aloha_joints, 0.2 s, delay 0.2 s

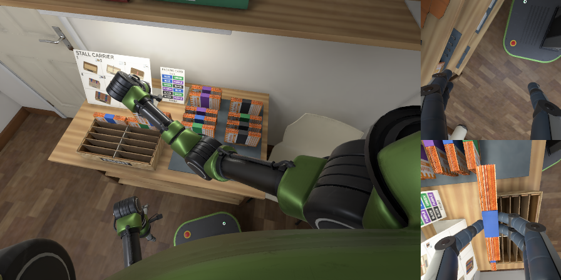R joints -37 40 69 -35 -87 -122, 635 113 245, 2 1 -100, -90 43 -1, 20, tips 0 -19 145, 12 19 146, -12 18 146. L joints 6 -30 110 0 -110 0, 224 237 -14, 17 2 -99, -98 -10 -17, 126, tips 0 75 145, 12 -74 147, -12 -74 147. Torso joints 718. Base. Head -15 62. Camera 95 -15 904, 45 -12 -89, -26 -97 0
[0.103, -0.528, 1.920, -0.003, -1.915, -0.002, 1.00, 0.000, 0.075, 0.145, 0.012, -0.074, 0.147, -0.012, -0.074, 0.147, -0.639, 0.691, 1.206, -0.606, -1.513, -2.137, 0.16, 0.000, -0.019, 0.145, 0.012, 0.019, 0.146, -0.012, 0.018, 0.146, 0.718, 0.000, 0.000, 0.000, -0.263, 1.085]

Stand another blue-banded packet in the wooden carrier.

[0.102, -0.528, 1.920, -0.002, -1.915, -0.001, 1.00, 0.000, 0.075, 0.145, 0.012, -0.074, 0.147, -0.012, -0.074, 0.147, -0.677, 0.741, 1.121, -0.603, -1.505, -2.081, 0.04, 0.000, -0.009, 0.142, 0.012, 0.011, 0.143, -0.012, 0.010, 0.144, 0.718, 0.000, 0.000, 0.000, -0.263, 1.085]
